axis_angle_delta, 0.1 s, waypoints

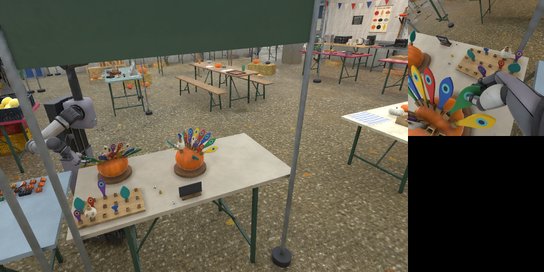R 343 -441 236, 36 74 -56, 55 -66 -51, 0, tips 13 33 103, 20 44 105, 5 44 105, -9 37 47. Base. Camera 1239 -1516 936, -16 89 -43, 99 15 -5

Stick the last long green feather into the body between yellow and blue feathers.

position: 0.0 0.0 0.0; rotation: 0.72 0.60 -0.34 0.4; thumb: -0.1 2.9 -1.6; index: -0.5 -1.6 -0.9; middle: -0.1 -1.5 -1.0; ring: 0.0 -0.2 0.1
base: 0.0 0.0 0.0
